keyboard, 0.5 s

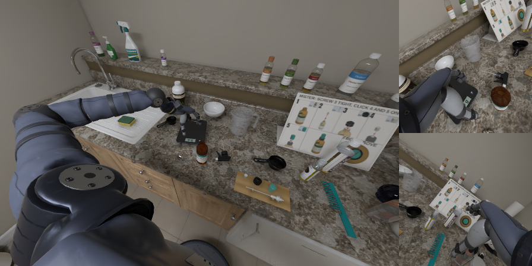R 546 311 117, 3 91 42, 26 -41 87, 96, tips 15 -12 123, 21 106 124, 4 106 125, -13 107 122, -28 104 102. L -38 435 474, 23 96 -17, -66 2 -75, 86, tips 15 4 124, 23 -97 126, 6 -97 125, -10 -40 66, -21 -39 59. Base. Head 34 45. Camera 1517, 0 71 71, 100 0 0

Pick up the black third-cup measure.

L> a64 f33 w97 k3 q17 l5
